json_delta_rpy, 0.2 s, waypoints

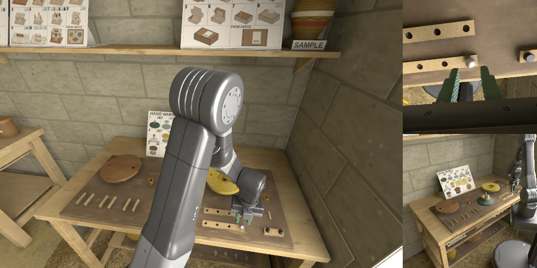R 141 -384 80, 0 0 -100, -65 -76 0, 31. Base. Camera -94 -48 730, 72 -44 -54, -52 -85 0

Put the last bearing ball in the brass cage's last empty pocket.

{"arm": {"position": {"x": -1.0, "y": -0.4, "z": -14.5}}, "base": {"forward": 0.1, "left": -0.1, "turn_left": 0.0}}
